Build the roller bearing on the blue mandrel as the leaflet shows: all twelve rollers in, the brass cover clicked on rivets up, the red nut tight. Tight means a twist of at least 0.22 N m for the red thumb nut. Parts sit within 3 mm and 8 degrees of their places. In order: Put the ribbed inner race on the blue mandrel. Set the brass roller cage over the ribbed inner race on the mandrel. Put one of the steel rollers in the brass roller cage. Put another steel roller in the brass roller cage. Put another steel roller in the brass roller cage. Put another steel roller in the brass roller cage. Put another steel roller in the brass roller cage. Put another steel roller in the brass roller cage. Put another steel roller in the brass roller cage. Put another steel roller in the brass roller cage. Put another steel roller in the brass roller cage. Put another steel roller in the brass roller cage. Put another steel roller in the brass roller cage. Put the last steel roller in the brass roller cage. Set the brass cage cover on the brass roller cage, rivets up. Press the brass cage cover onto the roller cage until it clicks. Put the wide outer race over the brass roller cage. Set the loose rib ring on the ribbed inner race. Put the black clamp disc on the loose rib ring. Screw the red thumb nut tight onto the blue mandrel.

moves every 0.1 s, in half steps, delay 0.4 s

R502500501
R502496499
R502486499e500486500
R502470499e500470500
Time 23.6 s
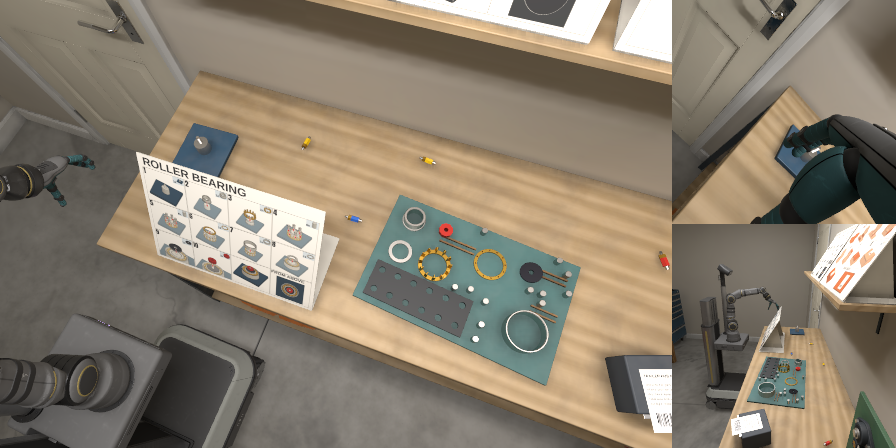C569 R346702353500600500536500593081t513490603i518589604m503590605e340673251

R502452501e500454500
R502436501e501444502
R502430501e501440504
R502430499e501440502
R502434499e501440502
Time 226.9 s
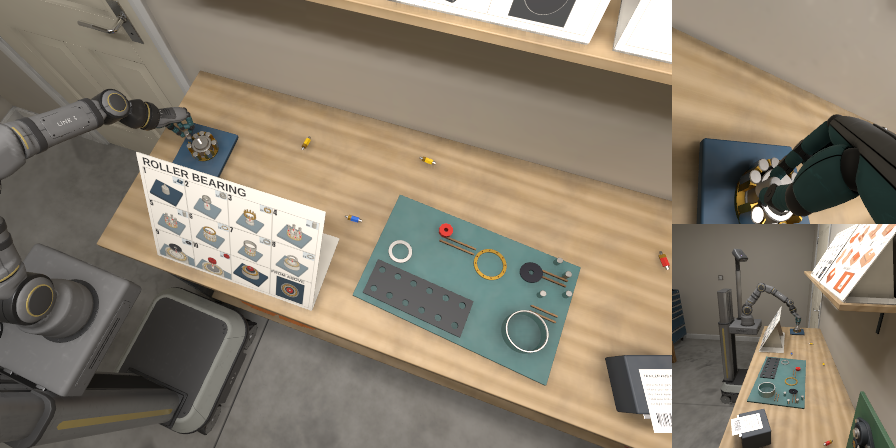C569 R391730404500600500588500547003t512527606i513549606m505538554e337649326

R501522502
R501524502
R501524502
R500522500
R500518500
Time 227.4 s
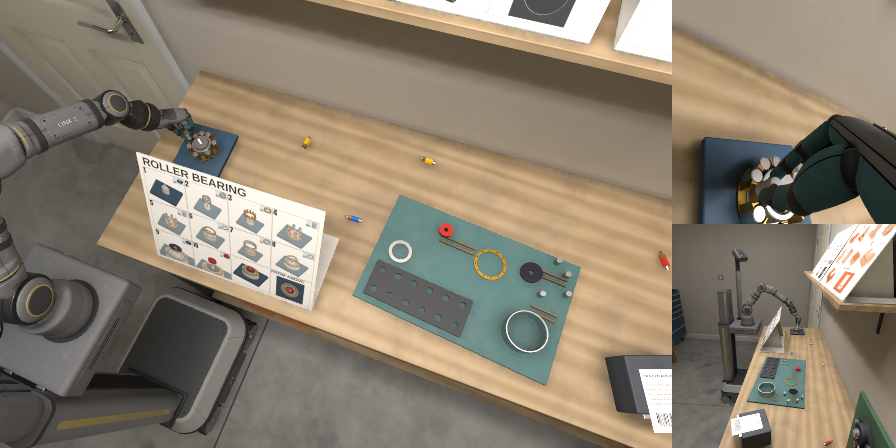C569 R391731404500600500588500547003t512527606i513549606m505538554e337649326

hold
hold
hold
Ri502491497
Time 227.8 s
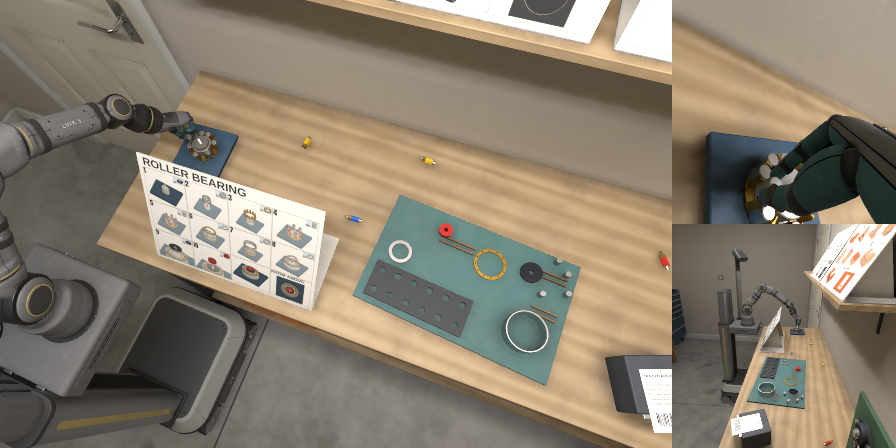C569 R391734404500600500589500547003t512527606i513548606m505538554e337650328

hold
Rt501506499i501496499
Rt501500500i499500500
R500498500t500499500i499501500
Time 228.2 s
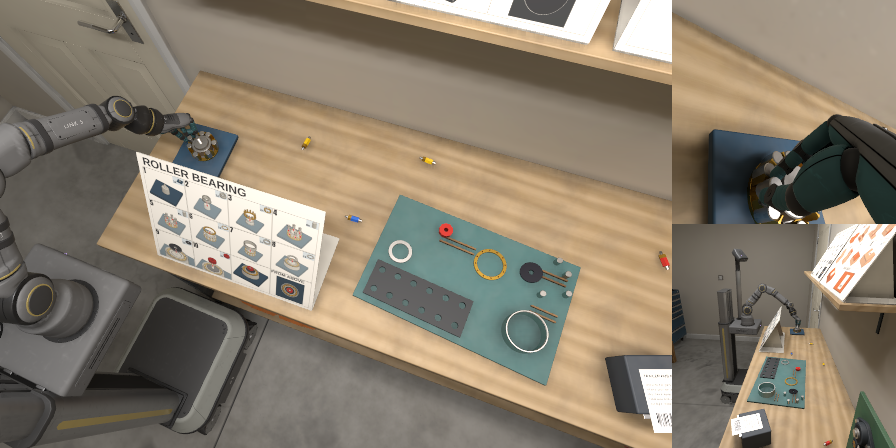C569 R391735404500600500588500547003t512527606i513548606m505538554e337650328

Rt500498500i499502500
R503482500t500498500i500502500
R503458500t500498500i500503500
R510422496500506500500t500494499i499507499m500500502
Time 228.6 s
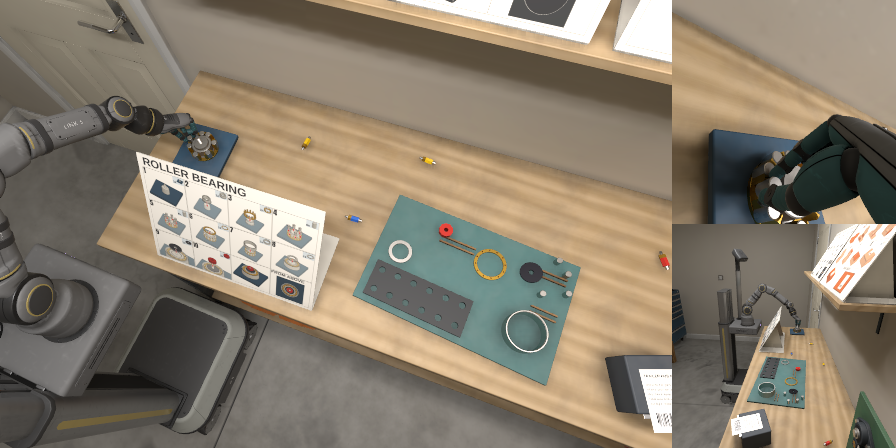C569 R391735404500600500588500547006t512526606i513549606m505538554e337650328

R524388487500516500500t500495499m500498504
R553376470500528500500t501497499i500505500m500498504
R594388447500540500500m500500502
R628412428498546501500t500501499i500501500m500500502
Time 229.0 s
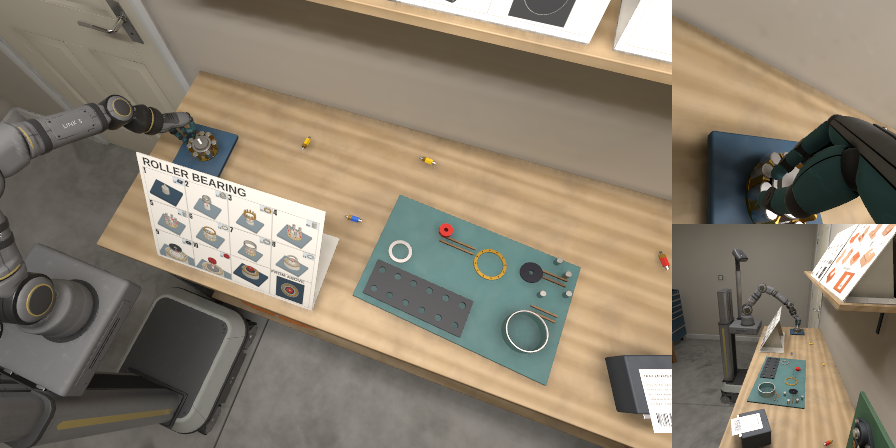C569 R391732404500600500588500547009t512524606i513552606m505538554e337649326

R653434417498550501500m500500502
R661448413500548500500t500501500m500500502
R656458415500542500500m500500502
R637466423500532500500m500500502
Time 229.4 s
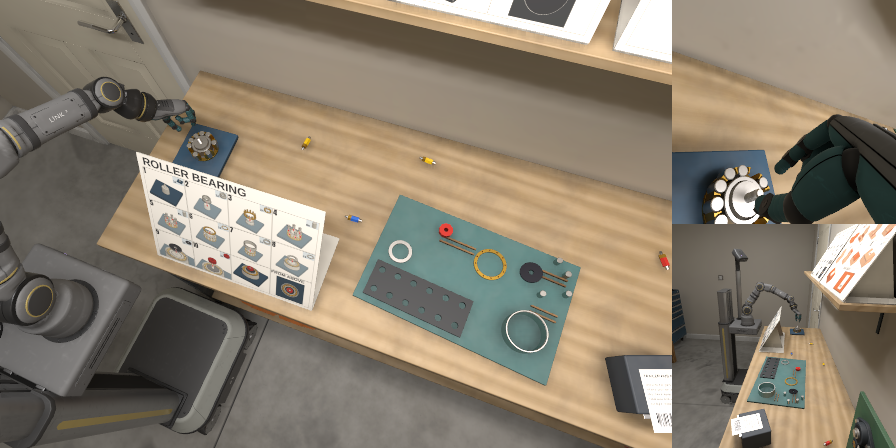C569 R399715399500600500594500534015t513520605i513558606m505536558e339646322

R612472437m500500502
R578480456
R547488475m500501501
hold
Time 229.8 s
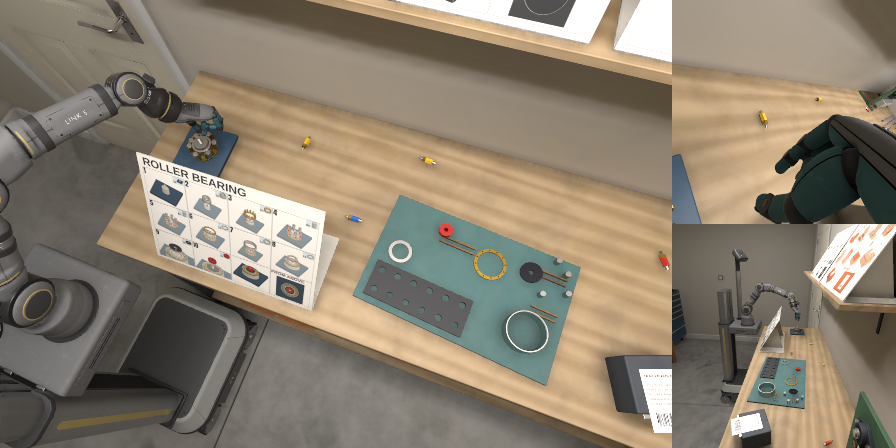C569 R422707387500600500599500510014t513521605i513558605m505536560e346649323

hold
hold
hold
hold
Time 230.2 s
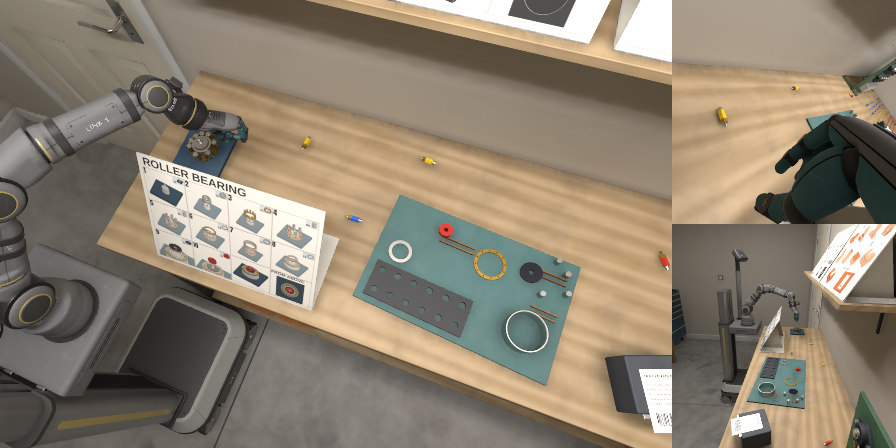C569 R434704380499600500600501504014t513521605i513558605m505536562e351650323

hold
hold
hold
R498500501
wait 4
B500499500
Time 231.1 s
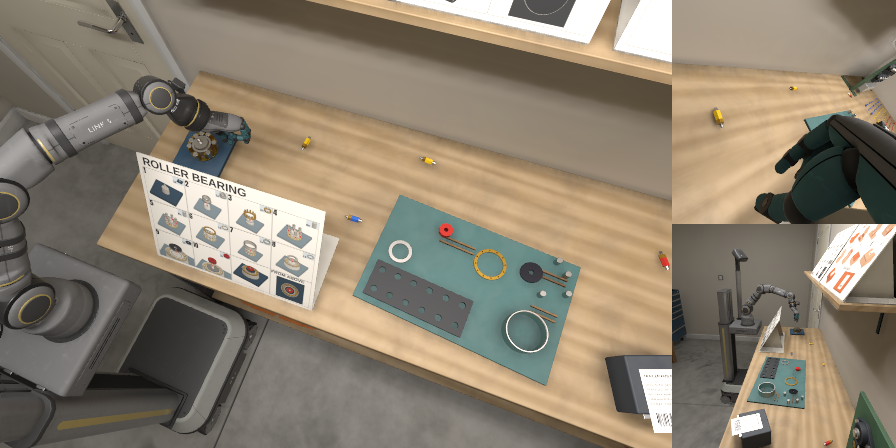C569 R434704380500600500600500505014t513521605i513558605m505537562e351650323

B500493500
R502500499 B500485500
B499476500
B499468500
B499460501
B499453501
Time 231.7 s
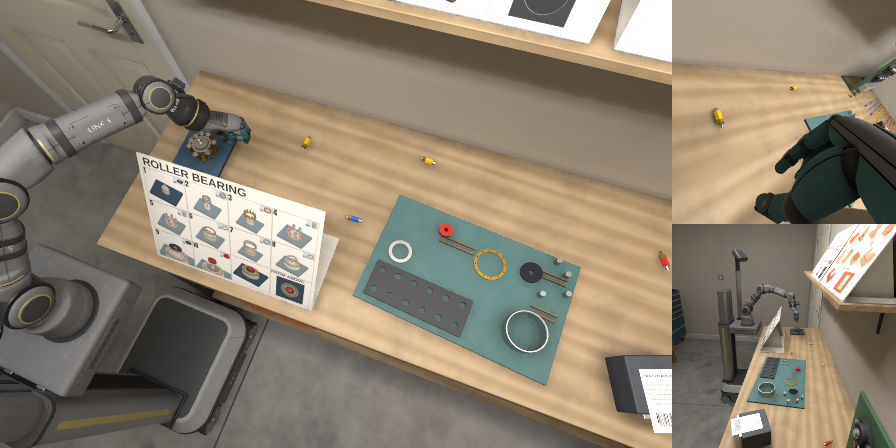C569 R435704379500600500600500505014t513521605i513558605m505537562e353650322

B498447501
B498441500
B498435501
B499430501
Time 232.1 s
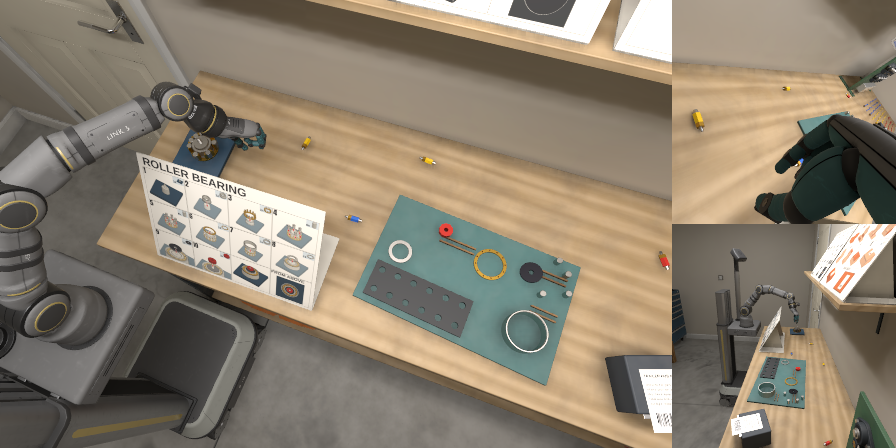C569 R448704374500600500600500505014t513521605i513558605m505537562e367650316

B499427501
B498425500
B498423501
B498421501
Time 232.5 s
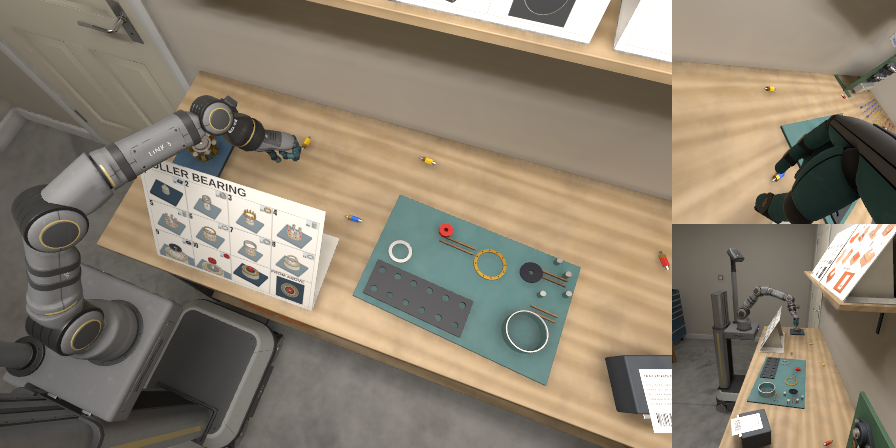C569 R470704365500600500600500505014t513521605i513558605m505537562e390650306

B498421501
B498423501
B498425501
B498428501
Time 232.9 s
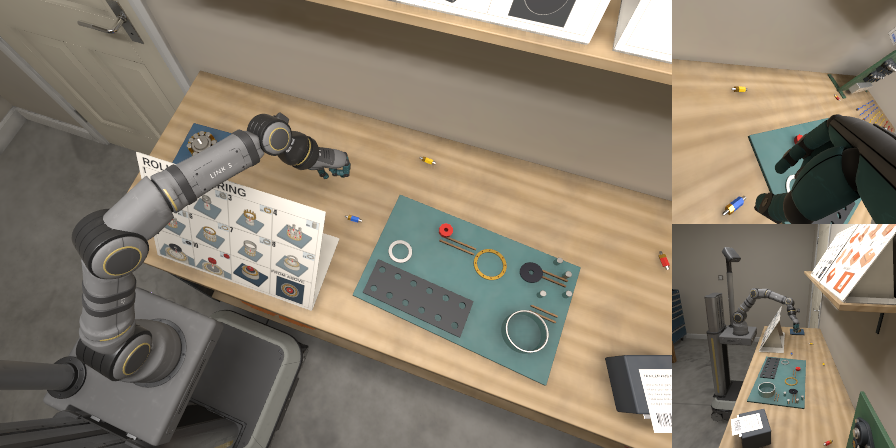C569 R497704353500600500600500505014t513521605i513558605m505537562e418650294

B498432500
B498437500
B498442501
B499448501
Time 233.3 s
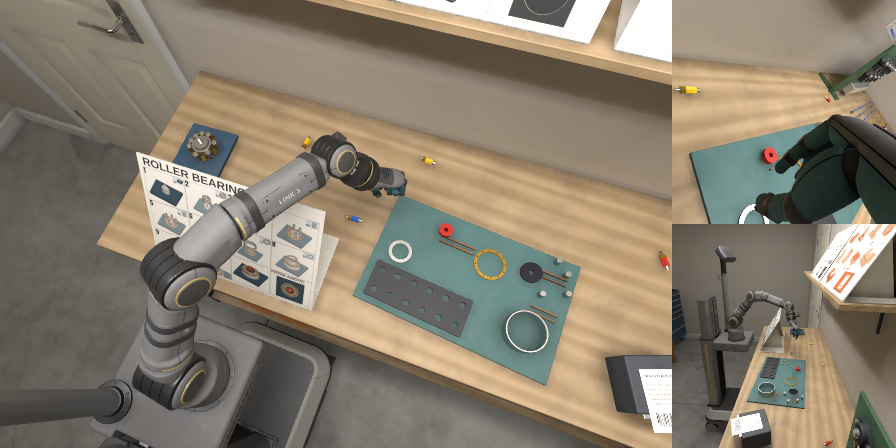C569 R526704342500600500600500505014t513521605i513558605m505537562e446650283

B499455501
B499462500
B499470500
B500478500
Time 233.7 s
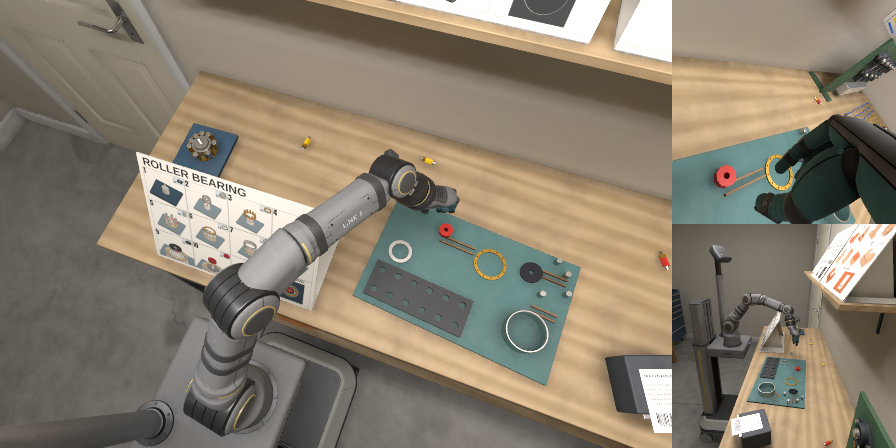C569 R548704332499600500600501506014t513521605i513558605m505537562e467650274

B500487500
hold
hold
hold
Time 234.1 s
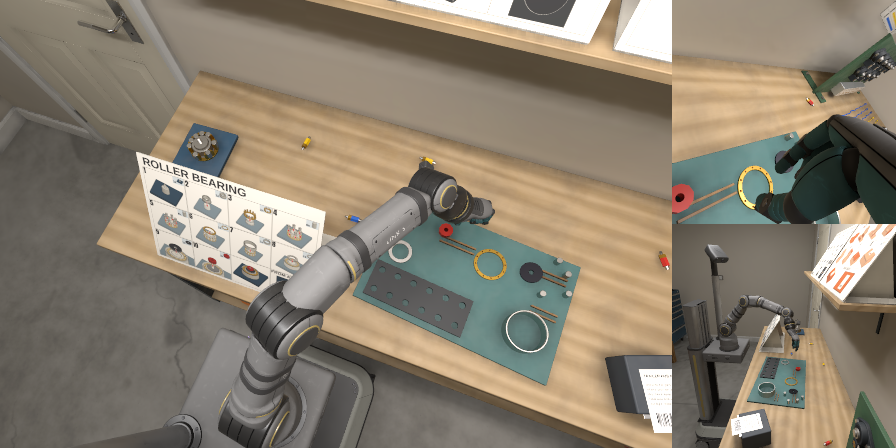C569 R562704327499600500600501506014t513521605i513558605m505537562e479650269

hold
hold
R517510489
R536520475
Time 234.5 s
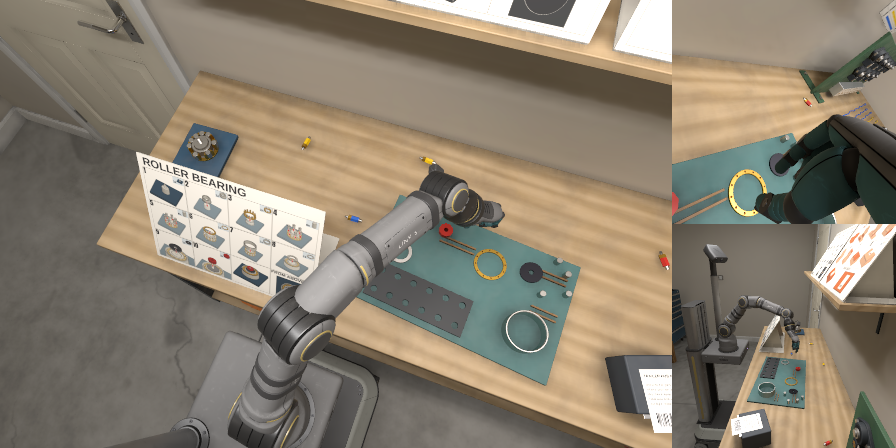C569 R563704326500600500600500506014t513521605i513558605m505537562e480650268

R565538456
R589552438
R607564425
R620572416
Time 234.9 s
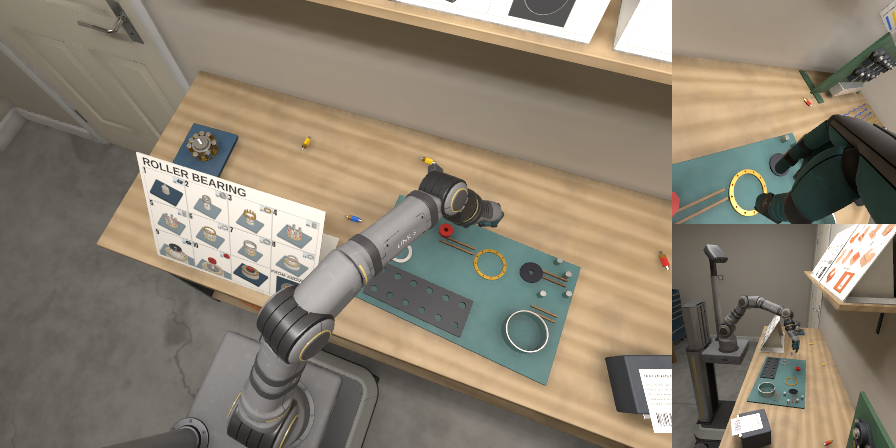C569 R564705325500600500600500506014t513521605i513558605m505537562e481651268

R628576412
R629576408
R625574412
R613568420
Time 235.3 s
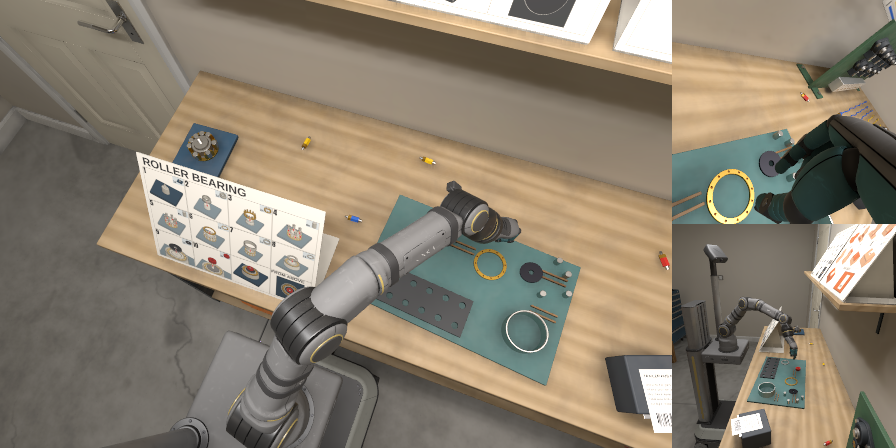C569 R577712317499600500600501506014t513521605i513558605m505537562e489654268

R589560438500502497500
R565550453
R538534473
hold
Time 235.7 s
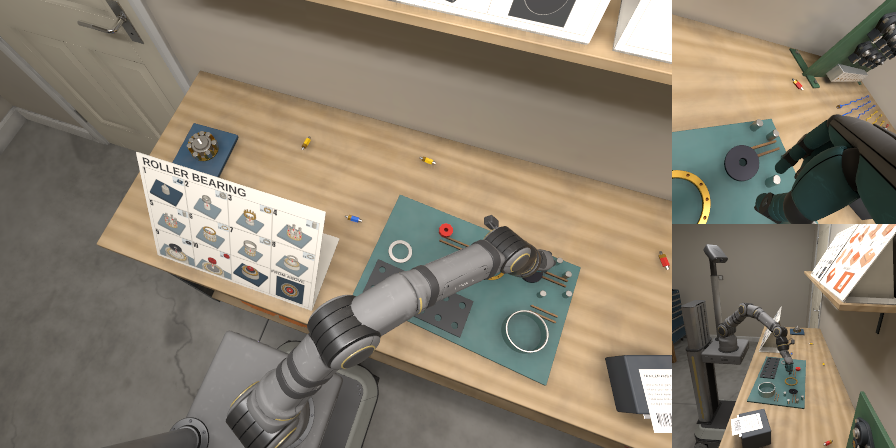C569 R595724303499600500600501506014t513521605i513558605m505537562e502663265

hold
R502502499
hold
hold
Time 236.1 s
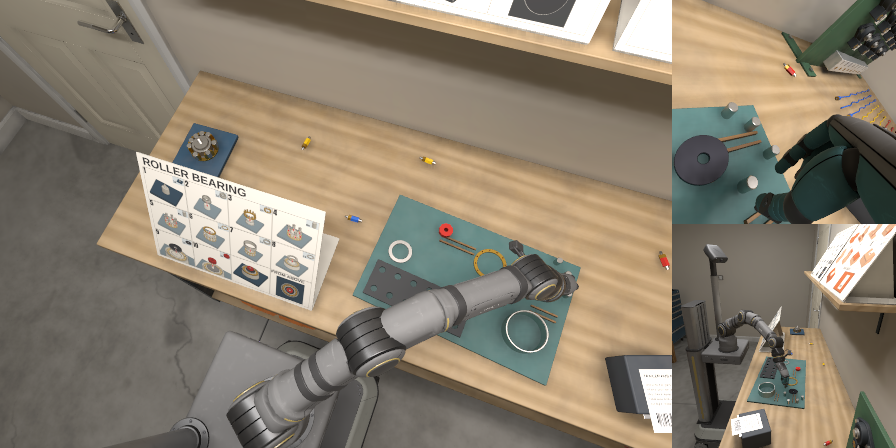C569 R605731296500600500600500505014t513521605i513558605m505537562e508669264

R505518506
R509538511
R510554512
R509558511
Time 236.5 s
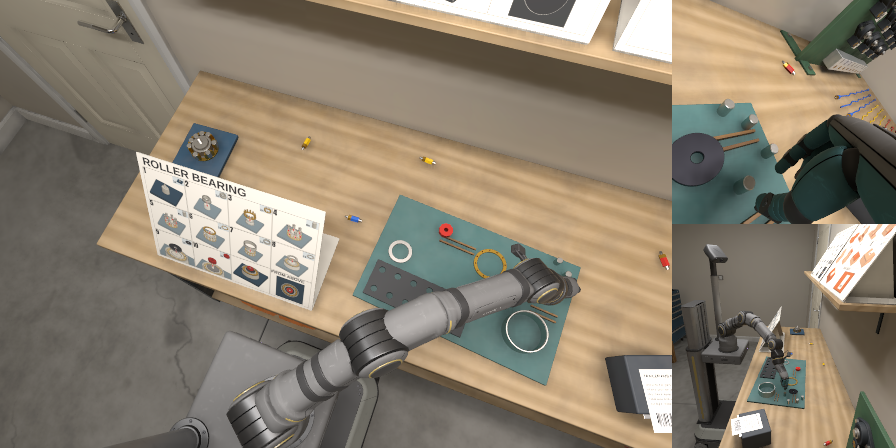C569 R606732296500600500600500505014t513521605i513558605m505537562e508669264

R505542506
hold
R501512502
hold
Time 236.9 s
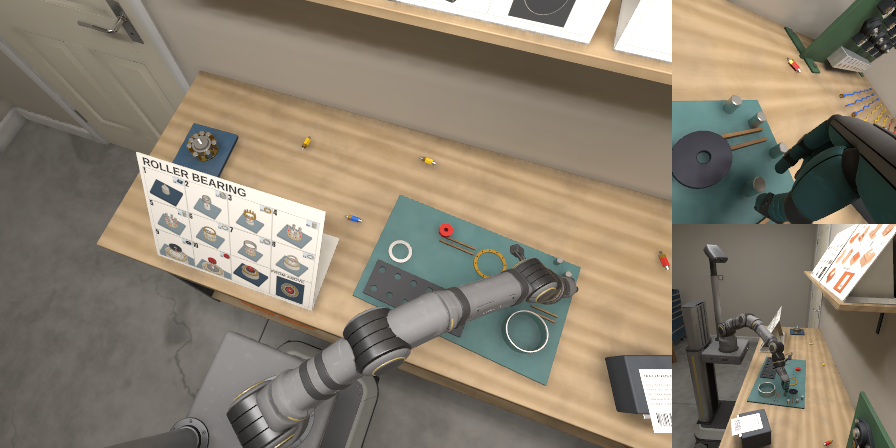C569 R607738297500600500600500505014t513521605i513558605m505537562e510673265

hold
hold
Rt500503500i500497500
Rt500506500i500495500
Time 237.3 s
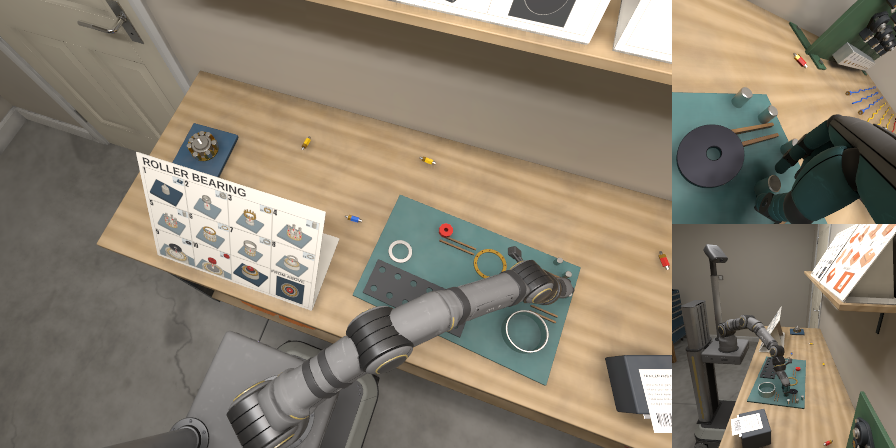C569 R607741297500600500600500505014t513521605i513558605m505537562e511675265

Ri500495500
Rt500505500i500495500
Rt500505500i501495500
Rt500505500i501495500
Rt500502499i500498499
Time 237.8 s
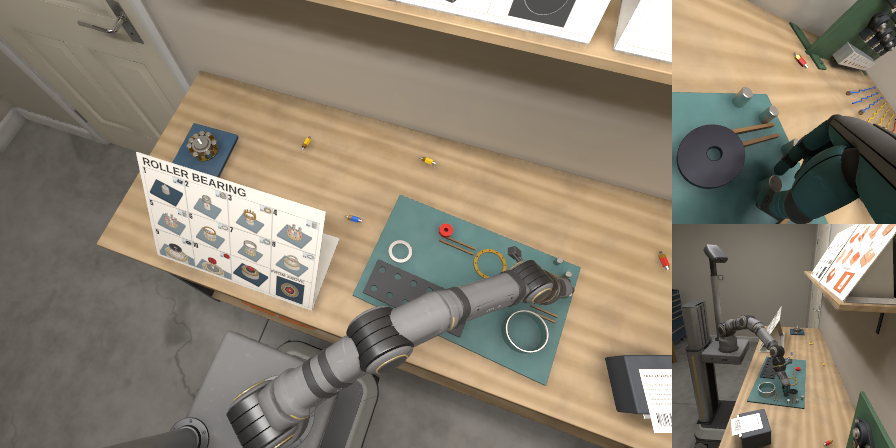C569 R608741297500600500600500505007t513526605i513554605m505537562e511675265

Rt501506498i501494498m500500499
Rt501507497i501493497m500500497
Rt501508498i501493498
Rm500500497
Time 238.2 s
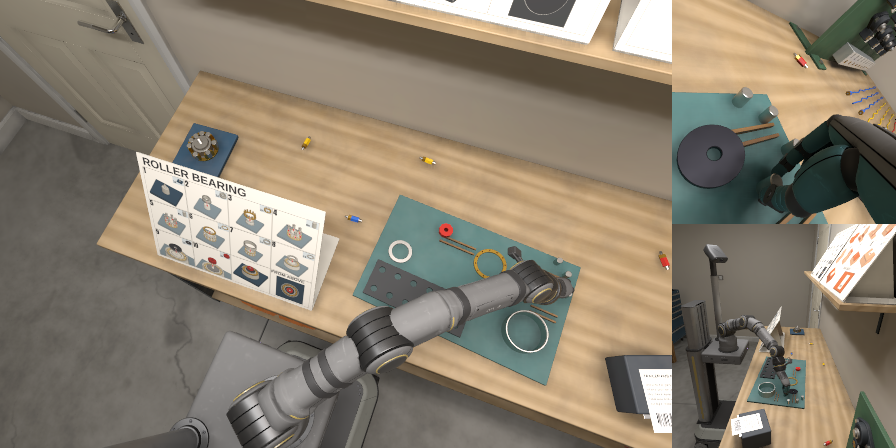C569 R608741297500600500600500505004t513528605i513551606m505537562e511675265

Rm500500497
hold
hold
R500472500m500500497
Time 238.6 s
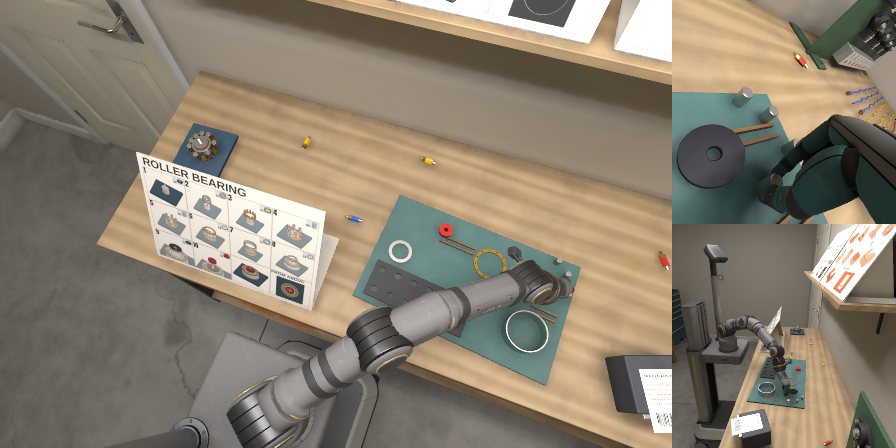C569 R608741297500600500600500505003t513529605i513551605m505537559e511675265

R498442501
R497398503
R487368506
R457358523500502500500
R420366542500504500500
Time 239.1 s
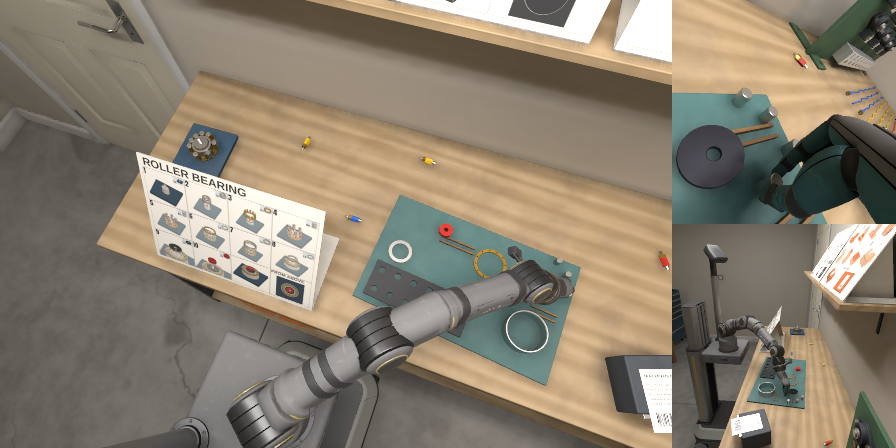C569 R608739298500600500600500505003t513529605i513551605m506537555e510674265

R380396563500506500500
R350426577
R336448585500506503500
R328460588500506503500
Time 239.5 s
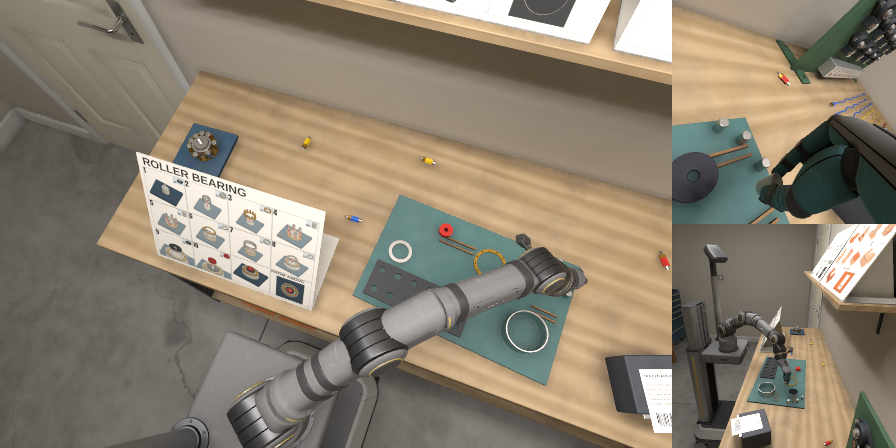C569 R603720300500600500600500504003t513529605i513551605m506537555e505666264

R327464590500508503500
R327466590
R325466591498506501500
R328468591498506501500
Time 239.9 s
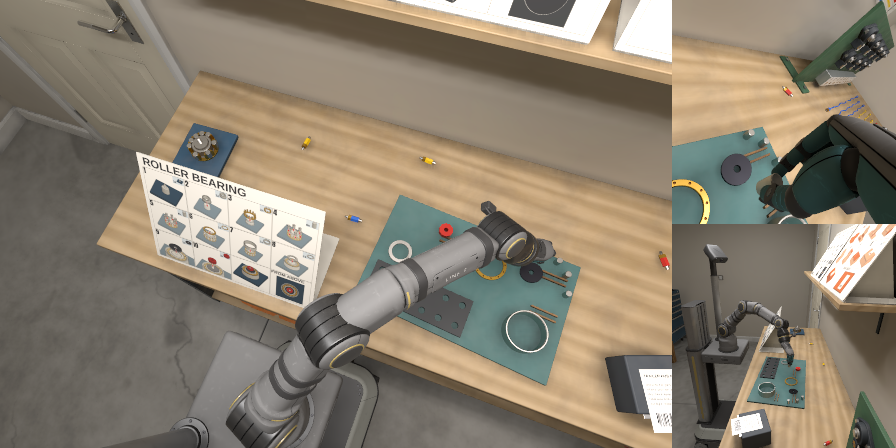C569 R581709312500600501600500501003t513529605i513551605m506537555e489653267

R335470588
R347470580
R374476565500502500500
R404480550
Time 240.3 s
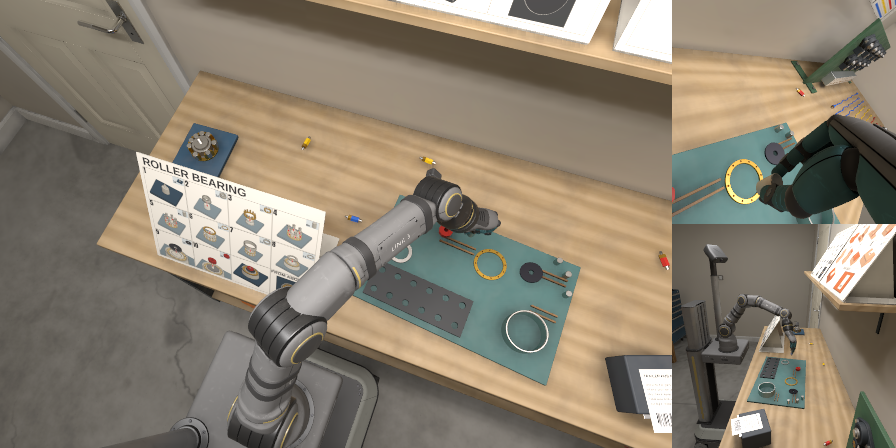C569 R555704326500600500600500498003t513529605i513551605m506537555e475648267

R439488531
hold
hold
hold
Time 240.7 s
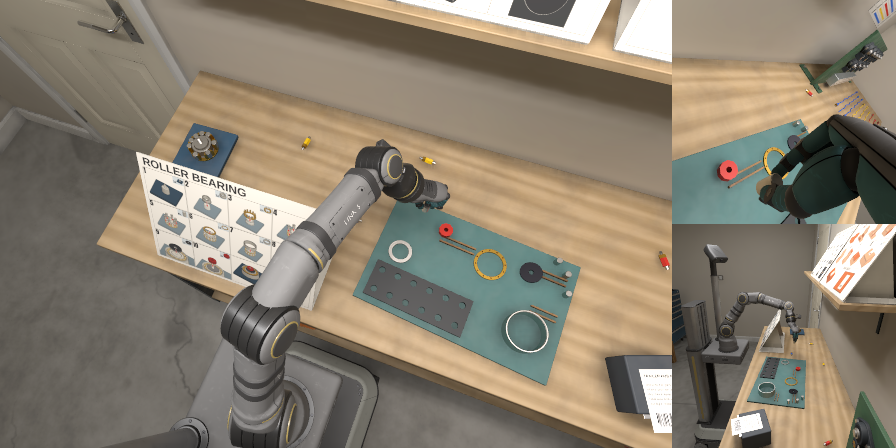C569 R535700337500600500600500497003t513529605i513551605m506537555e468647268

hold
hold
hold
hold
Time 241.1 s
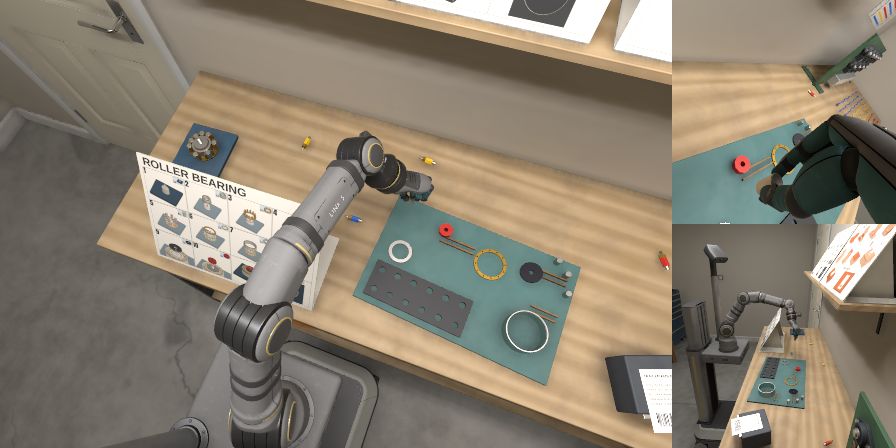C569 R531699339500600500600500497003t513529605i513551605m506537555e467647268

hold
R503500500
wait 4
B500504500
B500511500
B500520500
B500528500
B501536500
B501544501
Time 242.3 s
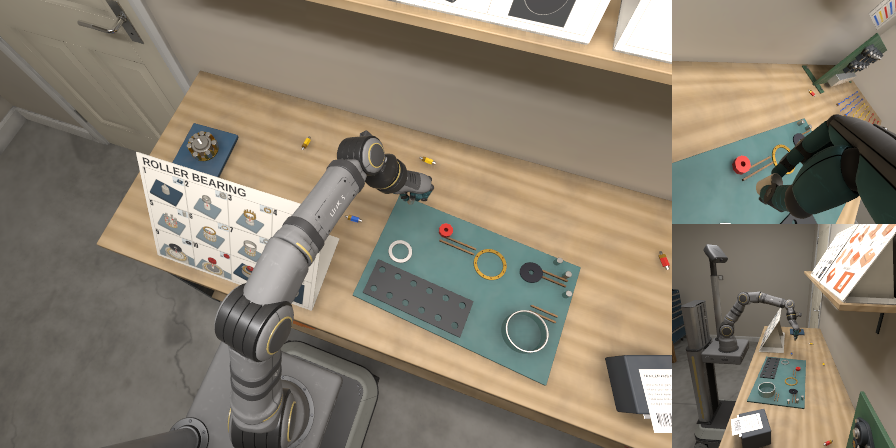C569 R531700339500600500600500497003t513529605i513551605m506537555e465647269

B501551501
B500557501
B501562500
B501568500
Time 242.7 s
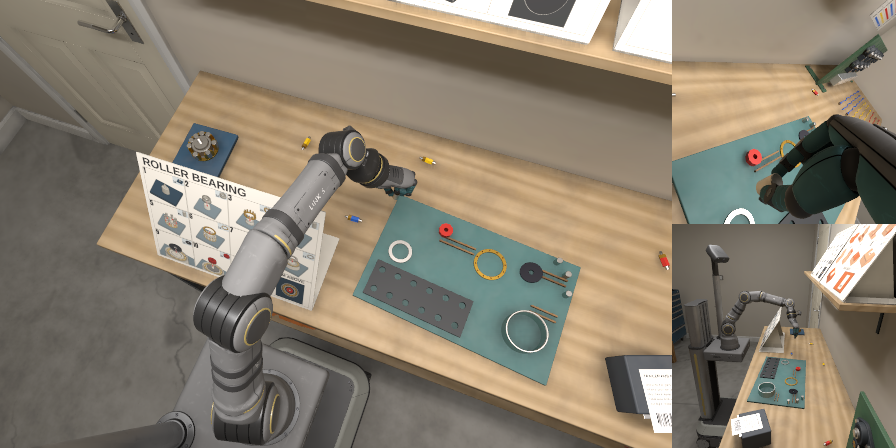C569 R520700344500600500600500497003t513529605i513551605m506537555e453647274

B501572501
B501575501
B501576501
B501578500
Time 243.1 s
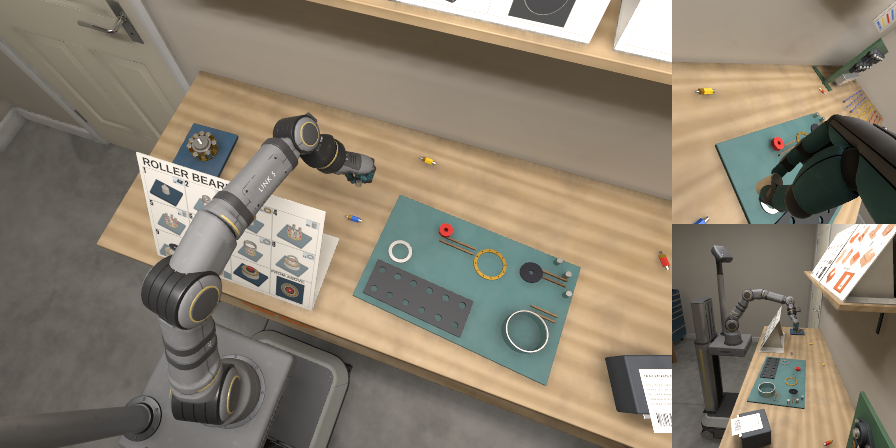C569 R498700352500600500600500497003t513529605i513551605m506537555e430647283

B501578501
B501578501
B501575501
B501573500
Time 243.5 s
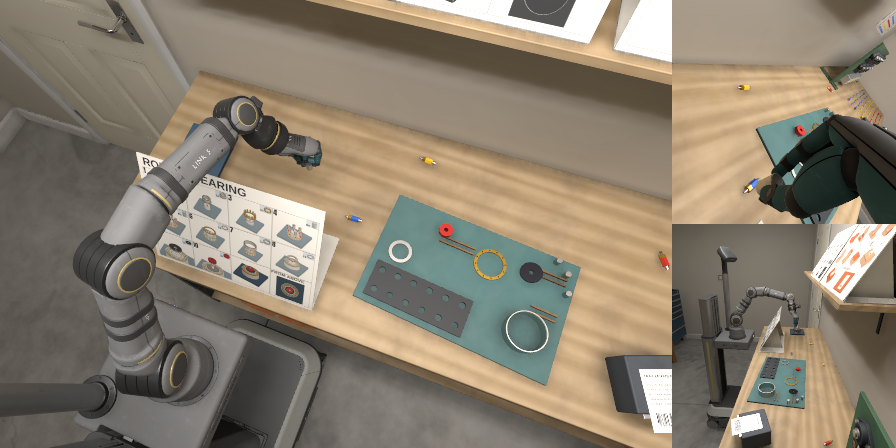C569 R469700364500600500600500497003t513529605i513551605m506537555e402647294

B501569500
B501565500
B501559501
B500553501
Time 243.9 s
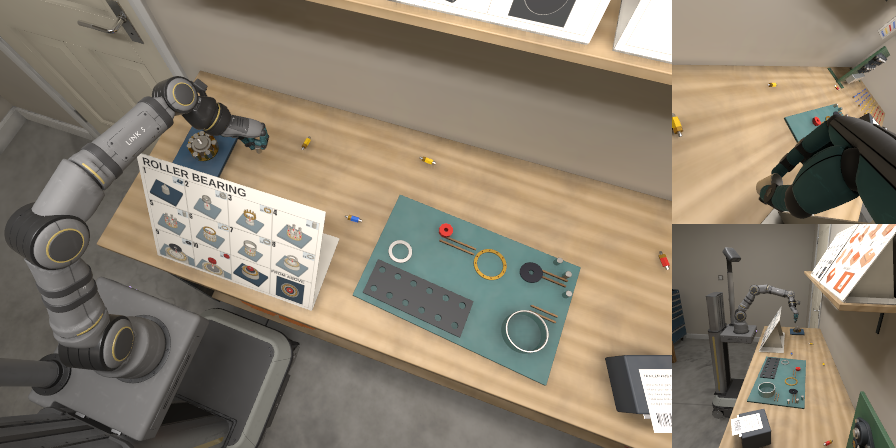C569 R440700375500600500600500497003t513529605i513551605m506537555e374647305

B500546501
B500539500
B501531500
B501522500
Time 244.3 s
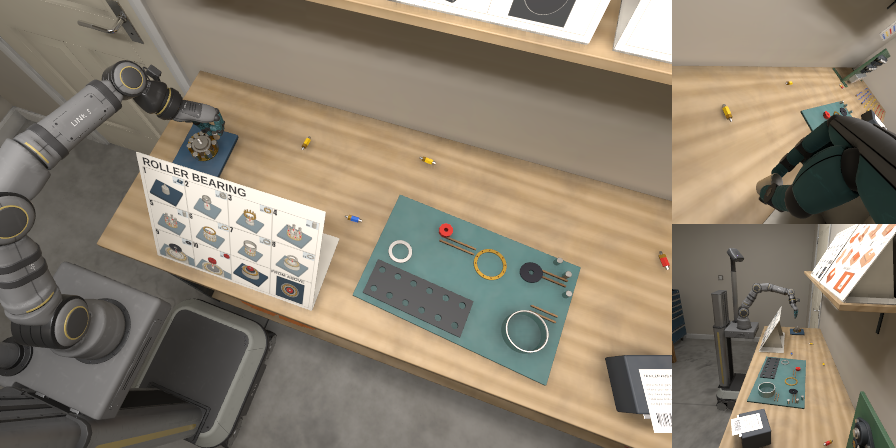C569 R417700385500600500600500497003t513529605i513551605m506537555e351647314

B500514500
hold
hold
hold
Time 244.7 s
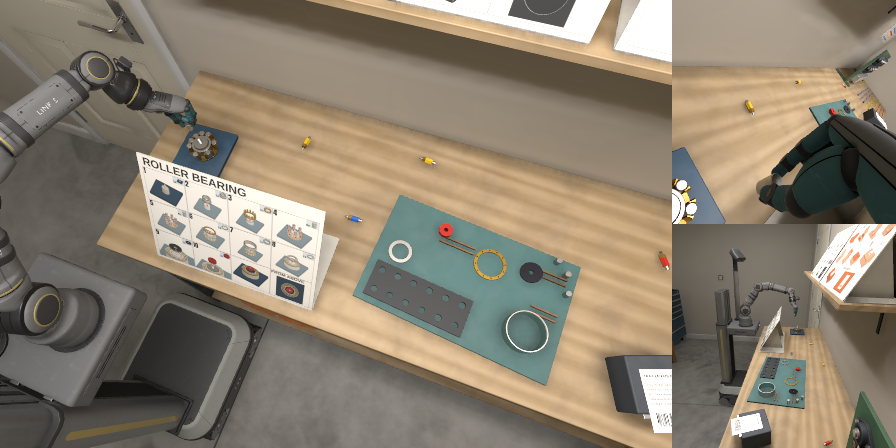C569 R403700390500600500600500497003t513529605i513551605m506537555e339647319

hold
hold
R500522500
R498544501
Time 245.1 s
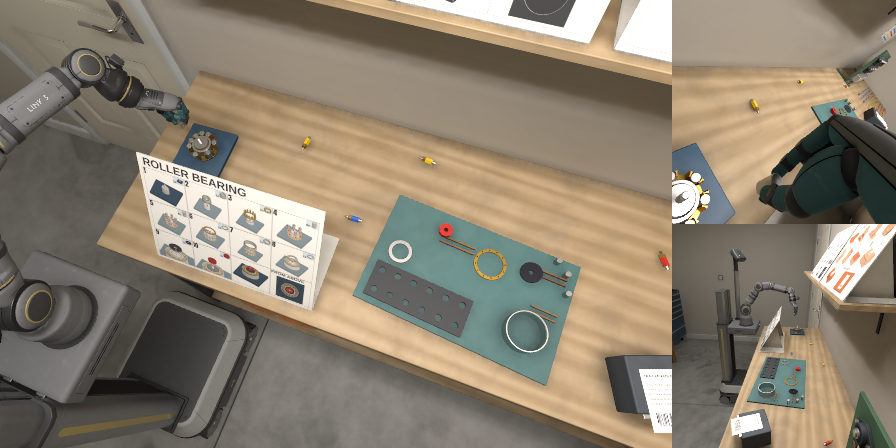C569 R401700391500600500600500497003t513529605i513551605m506537555e337647320

R497568503
R498578504
R497584503
R497586503
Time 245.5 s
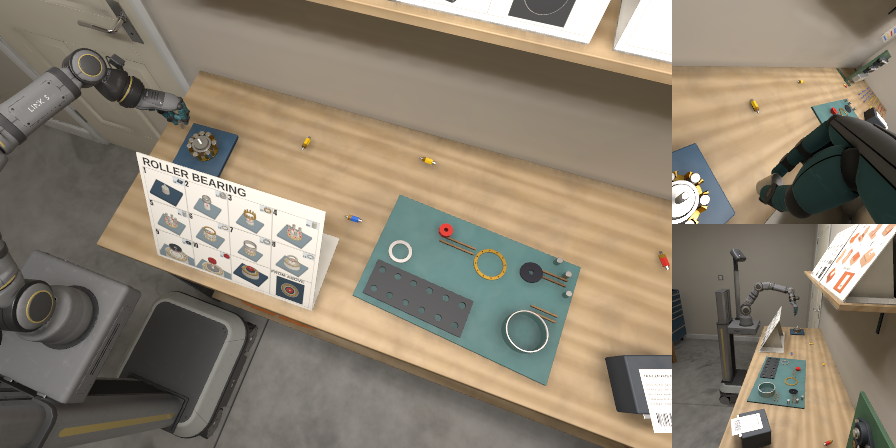C569 R401701391500600500600500497003t513529605i513551605m506537555e337647320

R497586503
R495584504
R497580503
R496572501
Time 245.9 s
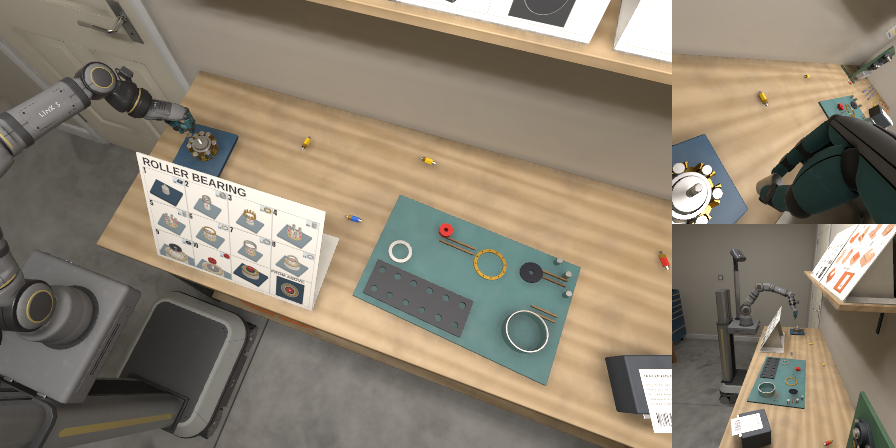C569 R400712391500600500600500497003t513529605i513551605m506537555e337649322

R498552501
hold
hold
hold
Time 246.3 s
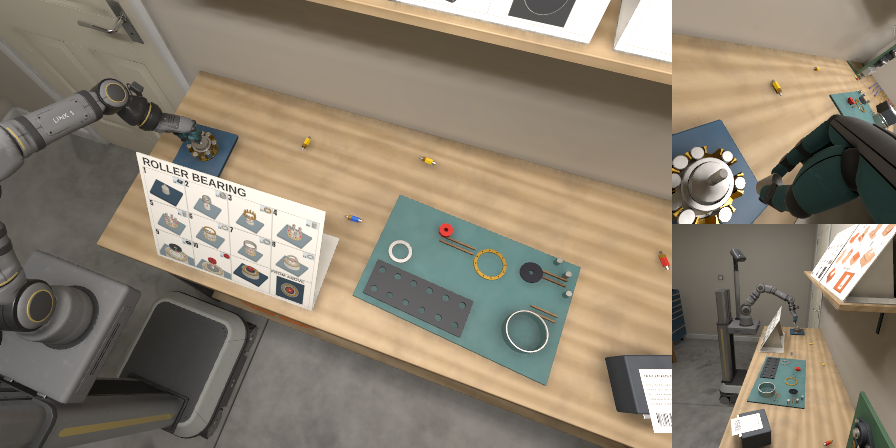C569 R400725392500600500600500497003t513529605i513551605m506537555e336651326

hold
hold
R500506500500500494500
R500514500501500492500
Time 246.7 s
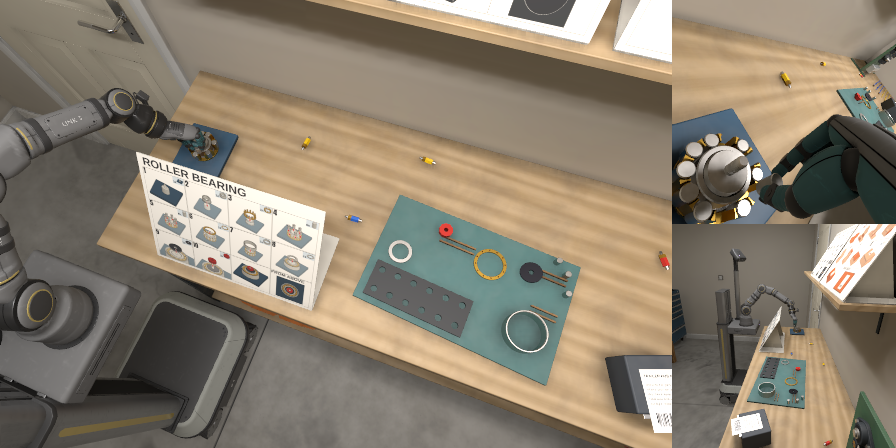C569 R399730392500600500600500497003t513529605i513551605m506537555e336652327

R500520500499500490500t502507498
R500524500
R500524500
R500522500
R502516499
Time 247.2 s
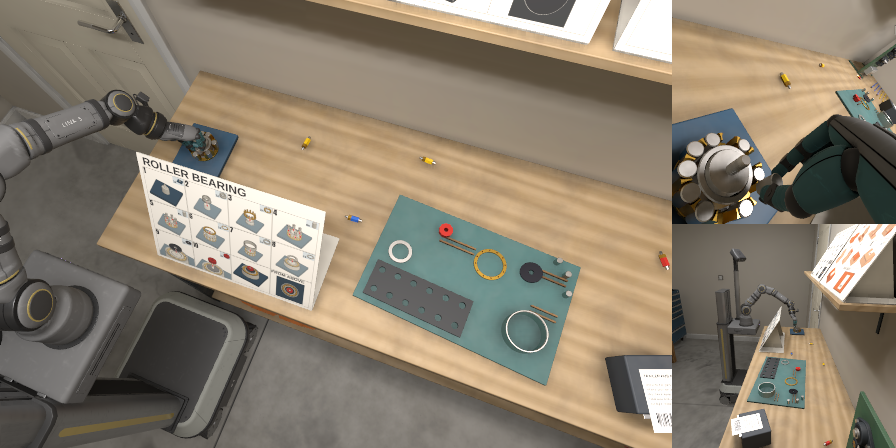C569 R399732392503600500600497497003t513529605i513551605m506537555e335653328

hold
hold
hold
Rt500506498i500495498
